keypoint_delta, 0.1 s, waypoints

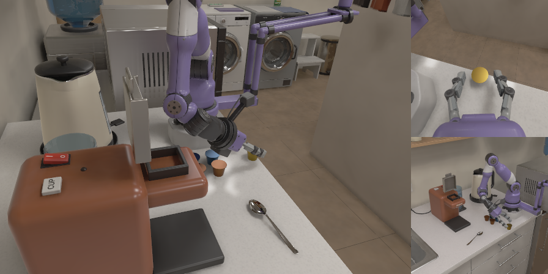R 129 401 628, 64 57 51, 62 0 -78, 56. Camera 439, 2 52 86, 100 -4 0

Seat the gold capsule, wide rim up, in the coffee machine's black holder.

R503505504500502500500501500
